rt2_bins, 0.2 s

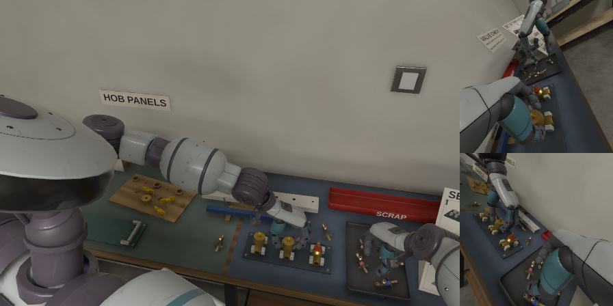R 689 -323 98, 3 12 -99, 70 70 11, 28, tips 21 24 153, 22 91 155, 9 54 93. L 648 -85 57, 1 0 -100, -64 77 0, 40, tips 21 -28 153, 33 -88 154, 9 -88 154. Base. Camera -62 -386 954, 66 47 -59, 56 -83 -3

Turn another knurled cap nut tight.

0 128 128 128 128 128 128 196 128 128 128 128 128 128 128 128 128 128 128 128 129 128 127 170 128 127 128 128 128 128 128 128 128 128 128 128
